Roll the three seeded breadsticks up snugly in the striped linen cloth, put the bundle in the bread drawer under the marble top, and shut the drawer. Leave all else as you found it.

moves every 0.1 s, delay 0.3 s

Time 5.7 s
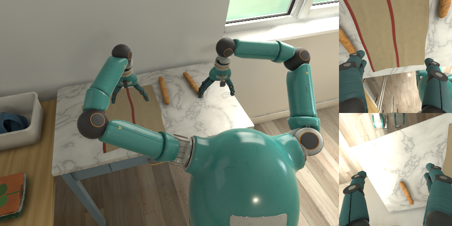C548 R550676438500600500400500496126t500425646i512574647m488574647e623632441 L453680433500600500600500504126t500575645i512426647m488426647e439636361

hold
B500501500
B500503501
B499507502
B499511503
B498514504
B498517505
B498521506
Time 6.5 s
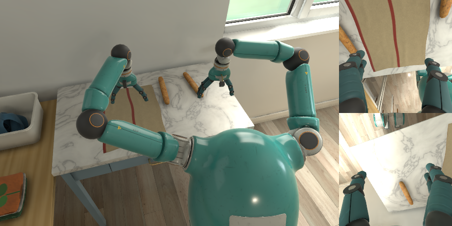C548 R548676438500600500400500496126t500425646i512574647m488574647e620632441 L451680432500600500600500504126t500575645i512426647m488426647e436636360

B497524507
B497526508
B497528508
B496531509
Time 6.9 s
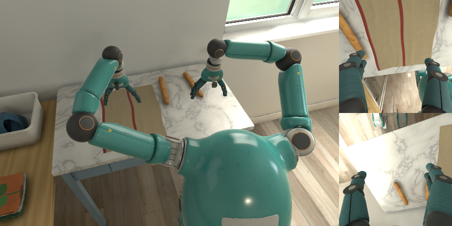C548 R538676436500600500400500494126t500425646i512574647m488574647e610632440 L442680429500600500600500506126t500575645i512426647m488426647e427636356

B496533509
B496535510
B496536511
B496537511
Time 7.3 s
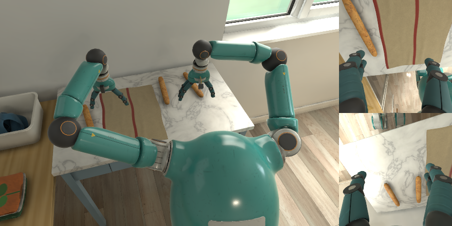C548 R523676434500600500400500491126t500425646i512574647m488574647e594632439 L427680424500600500600500508126t500575645i512426647m488426647e414636350

B495538511
B495539511
B495539511
B496539511
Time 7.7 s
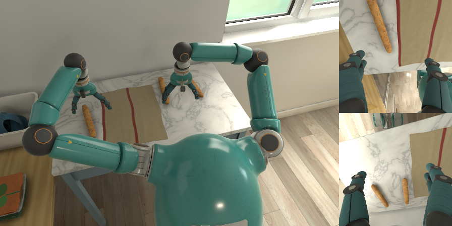C548 R504676430500600500401500488126t500425646i512574647m488574647e575632438 L409680417500600500599500511126t500575645i512426647m488426647e398636343

B496538511
B496538511
B495537511
B495535510
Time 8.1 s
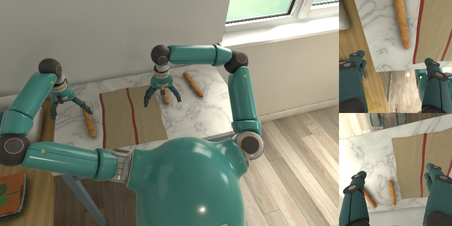C548 R484676425500600500401500485126t500425646i512574647m488574647e555632435 L390680409500600500599500515126t500575645i512426647m488426647e381636334

B496533510
B497532509
B497530509
B497527508
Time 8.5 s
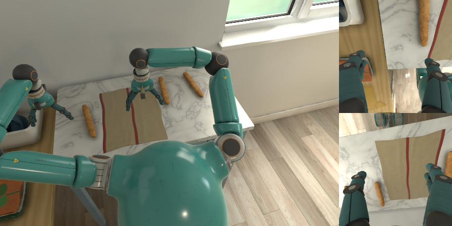C548 R466676419500600500402500482126t500425646i512574647m488574647e537632432 L372680400500600500598500518126t500575645i512426647m488426647e367636326

B497524507
B497521506
B498519505
B498515505
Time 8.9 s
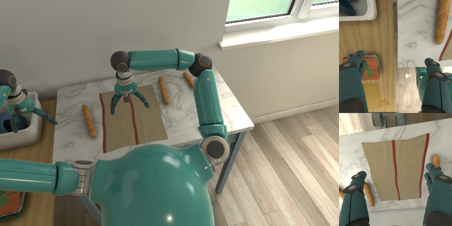C548 R452676415500600500402500479126t500425646i512574647m488574647e523632430 L358680393500600500598500521126t500575645i512426647m488426647e355636319

B499512504
B499509502
B500505501
hold
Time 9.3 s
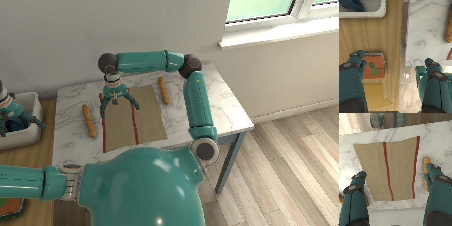C548 R443676412500600500403500478126t500425646i512574647m488574647e515632428 L350680389500600500598500522126t500575645i512426647m488426647e349636315

hold
hold
hold
hold
